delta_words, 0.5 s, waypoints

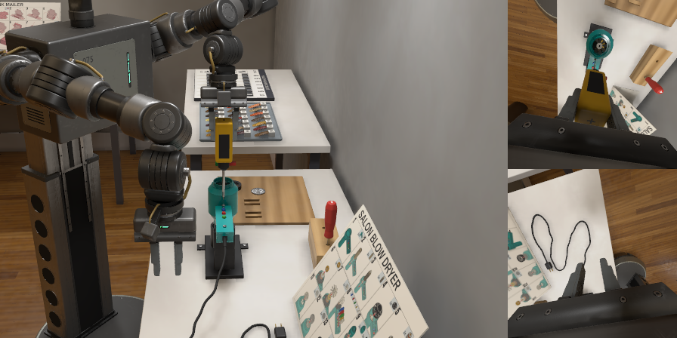R -149 649 922, 0 100 0, -100 0 -7, 29. L -61 538 1328, 2 97 -23, 100 0 9, 42. Base. Camera 900, 1 43 90, 100 -2 0

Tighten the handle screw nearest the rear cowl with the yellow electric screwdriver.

R right 0 L left 1 down 19 away 1 close 10 B500500500
